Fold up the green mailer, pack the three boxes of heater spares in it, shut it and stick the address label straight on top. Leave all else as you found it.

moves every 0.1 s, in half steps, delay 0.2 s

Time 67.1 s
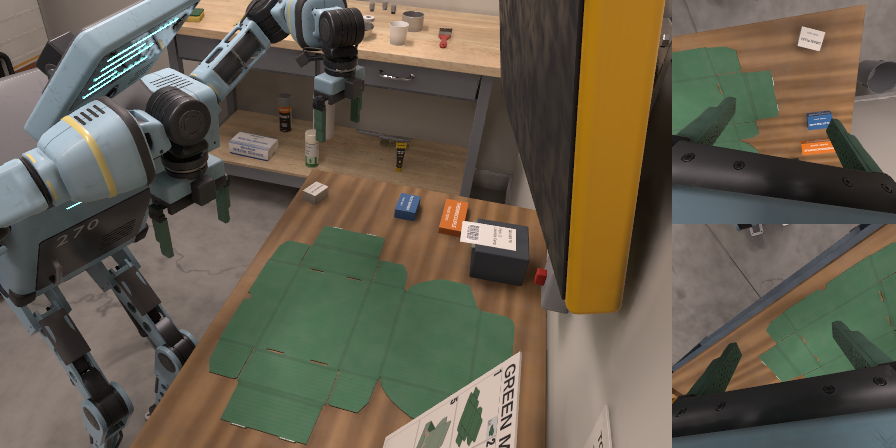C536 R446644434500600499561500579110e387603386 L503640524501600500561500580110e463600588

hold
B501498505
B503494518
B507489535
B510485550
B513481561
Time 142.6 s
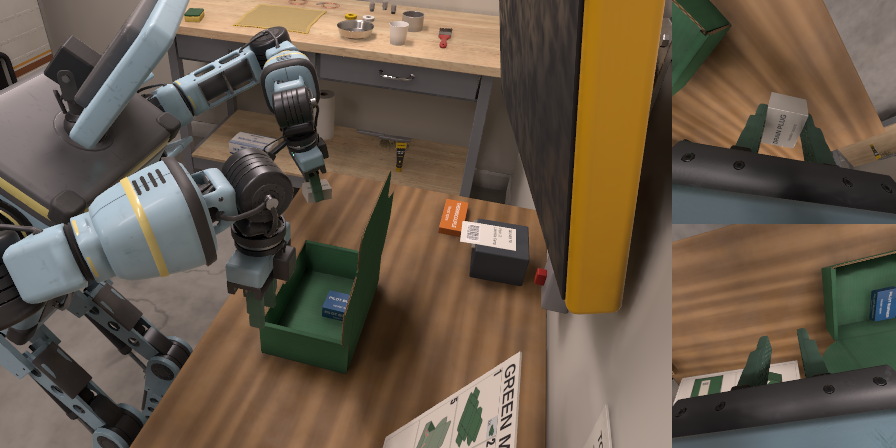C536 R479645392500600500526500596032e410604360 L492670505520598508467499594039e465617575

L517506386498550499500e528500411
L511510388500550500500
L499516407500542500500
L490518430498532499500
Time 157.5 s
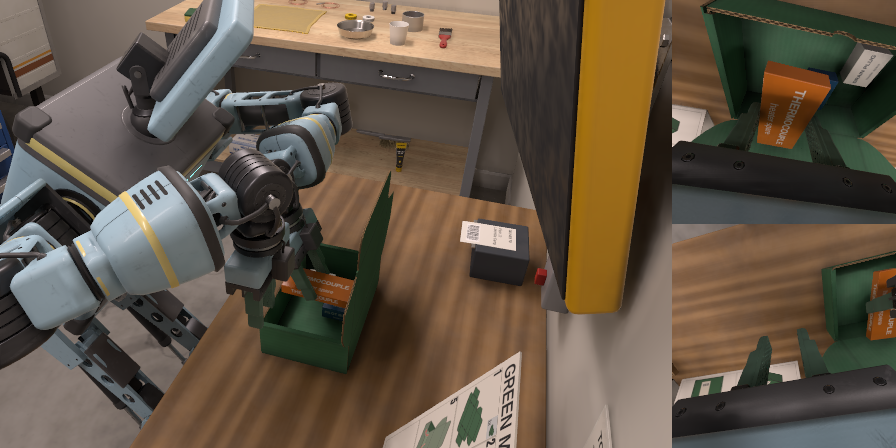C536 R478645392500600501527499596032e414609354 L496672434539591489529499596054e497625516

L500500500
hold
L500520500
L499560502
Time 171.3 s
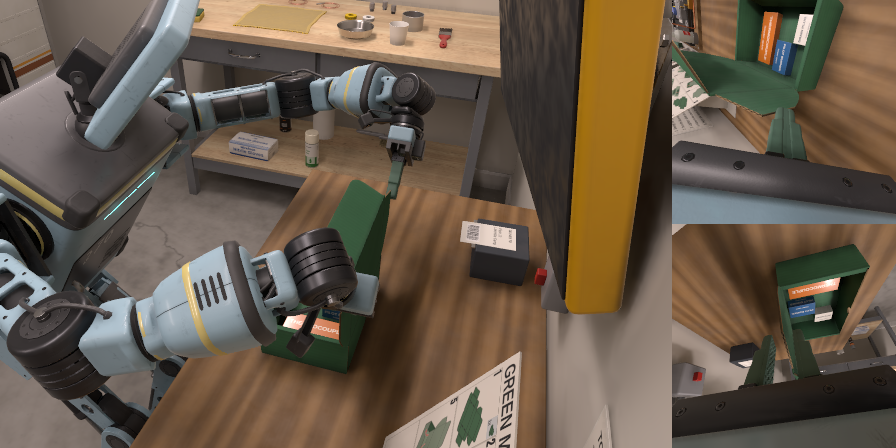C536 R508650402517582555404503527022e426627360 L531655485481571432519571568000e479638562

hold
R500498500500500500478
R500500500
hold
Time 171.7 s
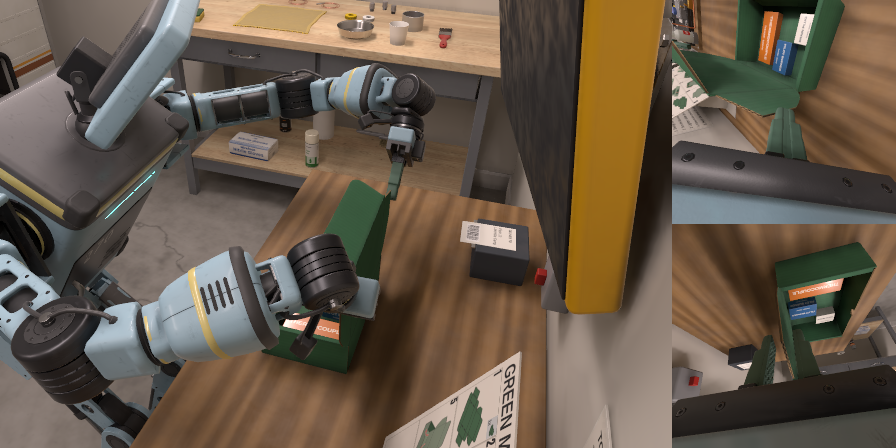C536 R509653404517582555404503527022e426629360 L531655485481571432519571568000e479638562

hold
L498500499
L497500490
L496500485
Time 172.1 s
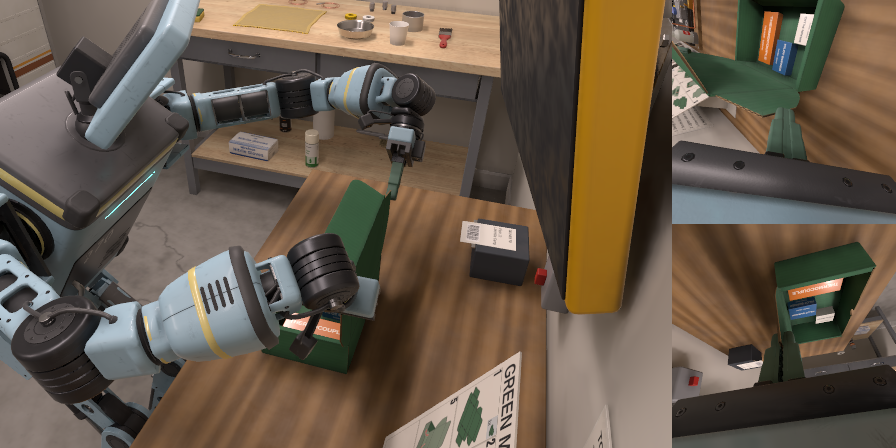C536 R509653404517582555404503527002e427629360 L531655485481571432519571568000e479638562

L495500486
L496500489
hold
hold
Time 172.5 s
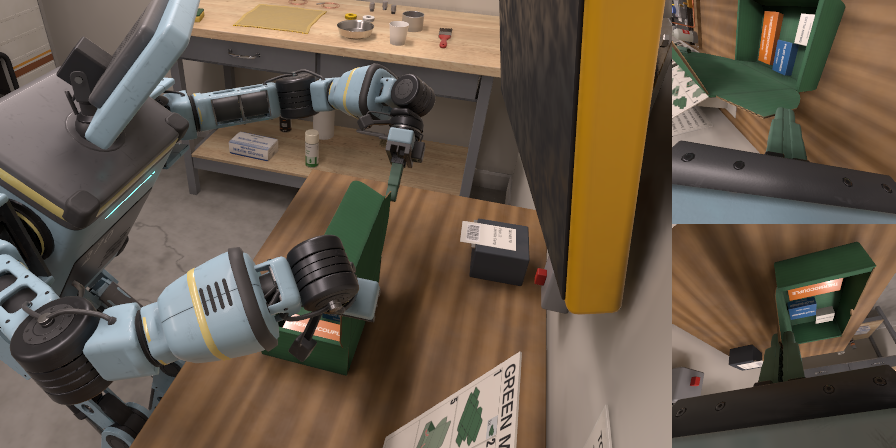C536 R509653403517582555404503527002e426629360 L530655483481571432519570568000e479638561

R497500508500512500500 L489500494
R493500510501526498500 L481502496
R489502512500536497500 L472502497
R489502512501542498500 L471502496
R488502513501548498500e463482473 L469502495
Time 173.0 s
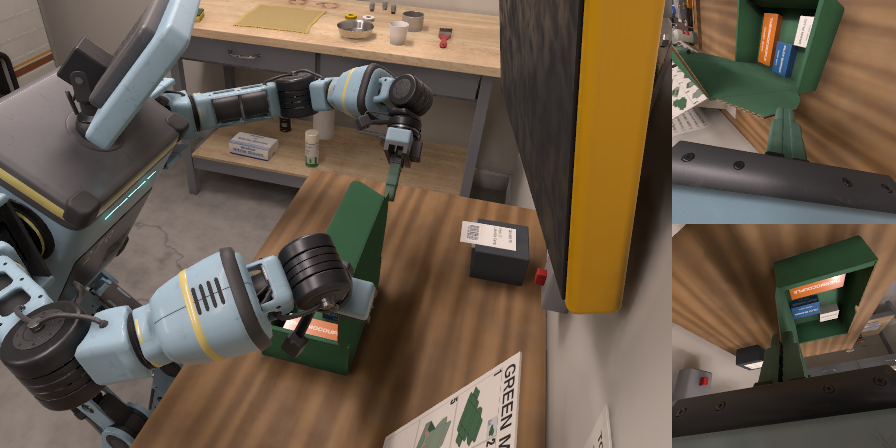C536 R508653403523582553407503536002e423629357 L529655484482571432519570568000e479638563

R486502515501552498500e462474477 L466502492
R487502518501558498500 L463502490
R486502519501560498500 L462504487
R487504520501560498500 L465504484
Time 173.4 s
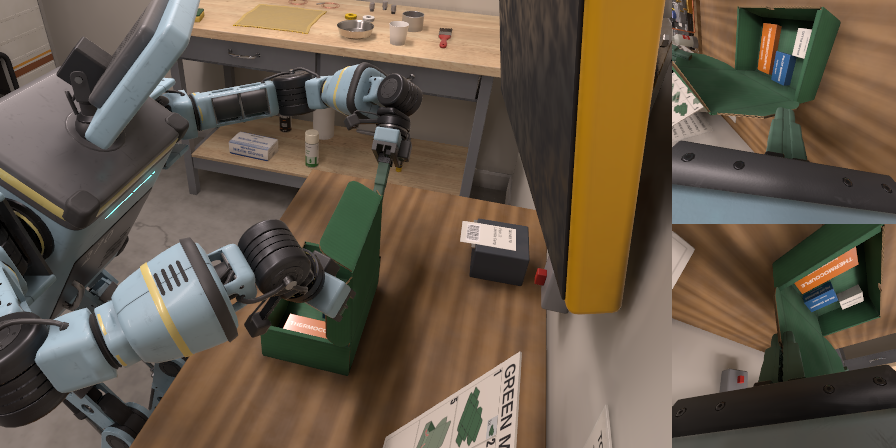C536 R505653405541581542425504566002e415626350 L523656484482571432519570568000e477639568

R490504520502560497500 L469504482
R495504521502560497500e509460522 L472504477
R496504519501560498500 L476504475
R497504520501560498500 L479502472
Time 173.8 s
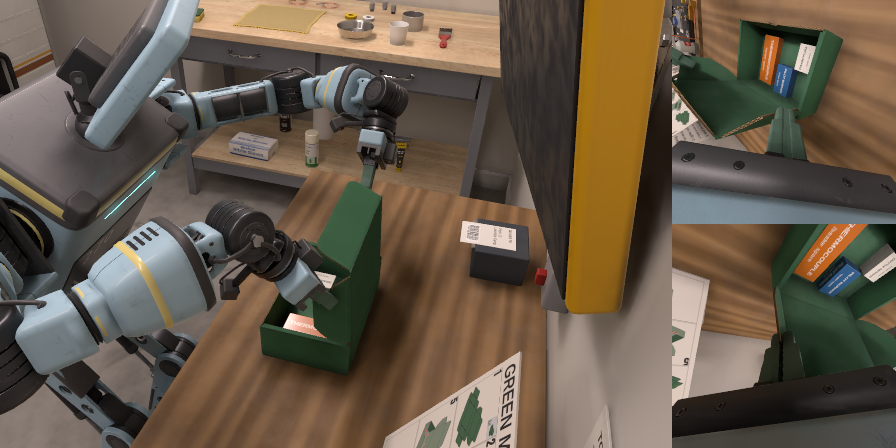C536 R503653408558579521461504592002e411620350 L516656481481571432519570568000e475640571

R499504519502562497500 L481502469
R500502520502564497500e540464554 L485502466
R501502518502560497500e540466560 L488502469
R502502511501538498500 L494500481
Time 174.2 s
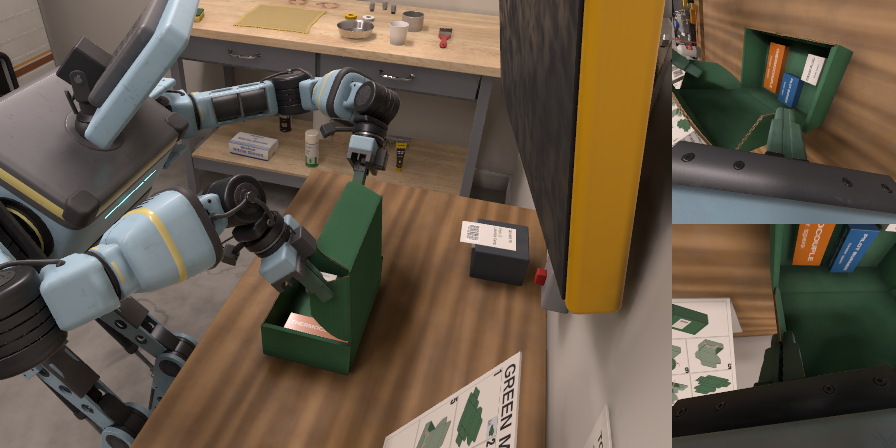C536 R502653412563577496505502600002e416613357 L511657476481571432519570568000e476640570

hold
L500500497
hold
L498500499
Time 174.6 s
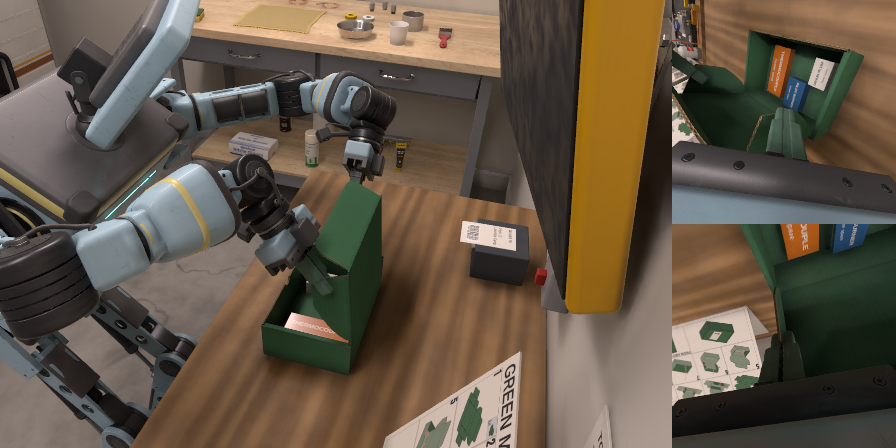C536 R502653415561577479533499594002e422608365 L510657472481571432519570568000e477640568

R494504501499500494500 L496504499
R488508503497500488500 L487508500e496498509
R481512506494502478500 L482514501500498500500e493498517
R475516507492502474500 L479520505
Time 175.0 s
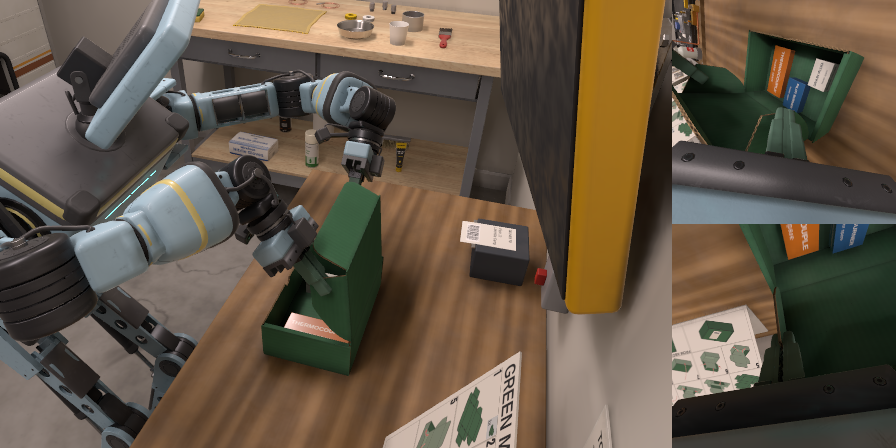C536 R501654415563574479533499594002e421608365 L509657472481571432519571568000e477640568

R474520508491500471500 L478526506
R475520507491500471500 L481524506
R475522507493500470500 L481526506
R477524508493500470500e514514505 L481528506
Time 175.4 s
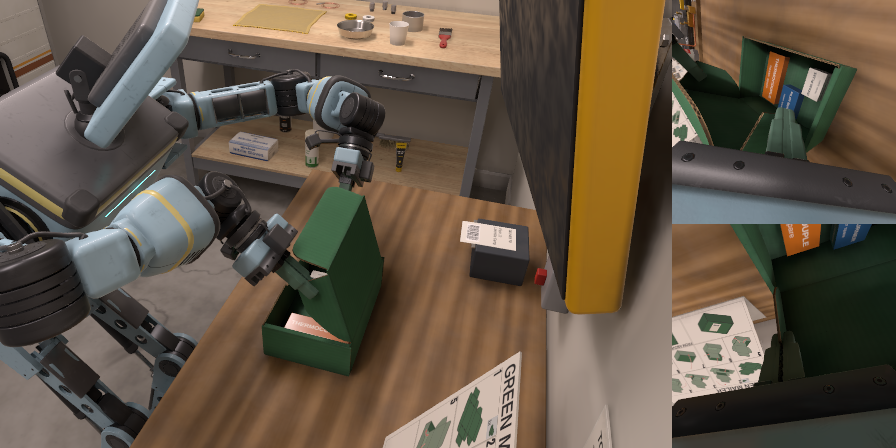C536 R496657416577558474533498594002e420609363 L504662472482571432519570569000e475641572

R480522507493500472500 L485526504
R485520506494498478500 L489522502
R490514503498498486500 L492516501
R496506502
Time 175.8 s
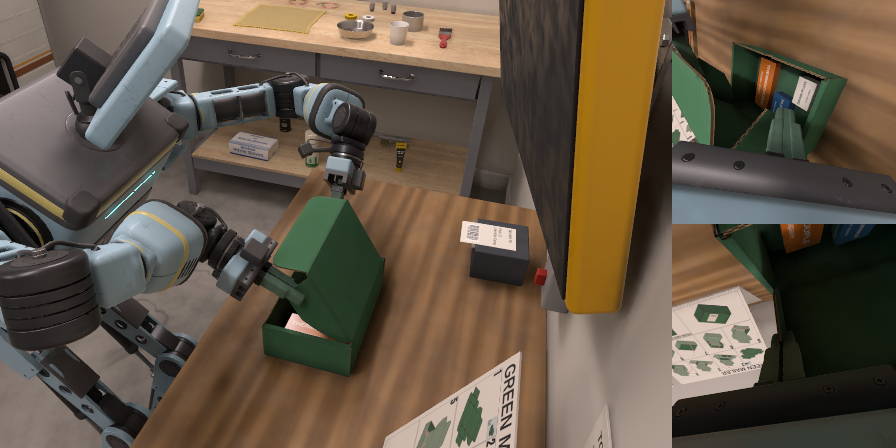C536 R491662418588538471533497594002e423612364 L501667474482571432518570569000e474644575

R499502502
hold
hold
L507486520
L517466555500500500540
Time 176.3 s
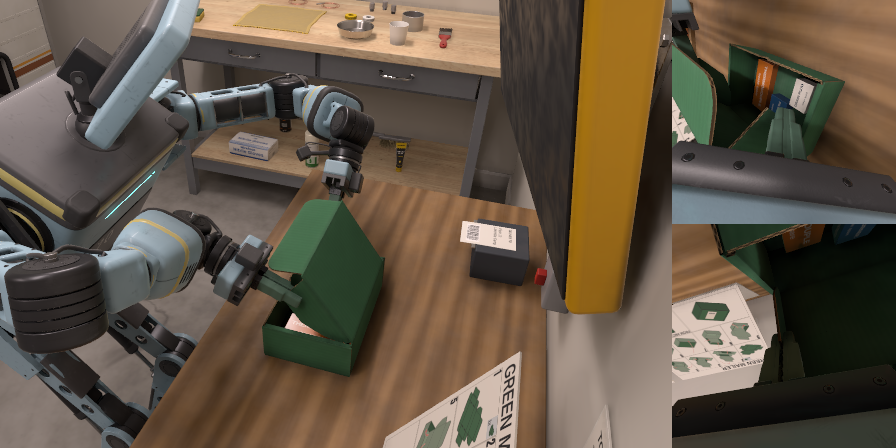C536 R491663418590534471532496595002e425614365 L500669474482571432518570569000e473645576

L523442567498510493540e482480531
L520426554493526482540e492476511
L514412528490540473540e507472488
Re498500499 L510408507488550466528e518468469
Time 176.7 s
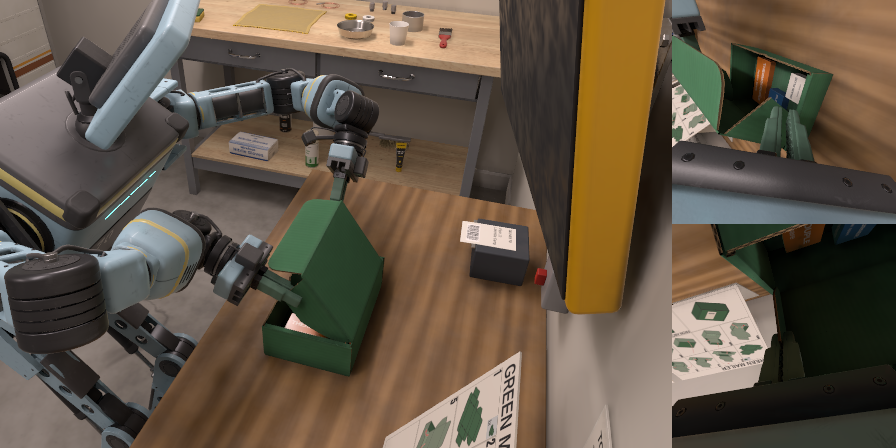C536 R491663418590534471532496595002e425615365 L503662483481571432522571567015e471643581

L506416489487556463500e522470454
L502422474486556462500
L495456454486554462500
L487478430486554462500
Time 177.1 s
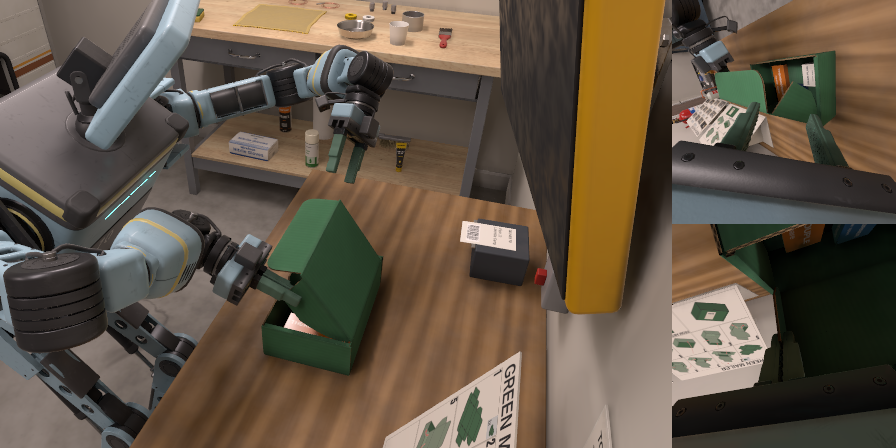C536 R490663418589534471532496595002e425614365 L505642486475570433559566547057e473636575

L481496414486556462500
L479504407486556462500
L477510406486552465500e517494420
L476516408488548466500
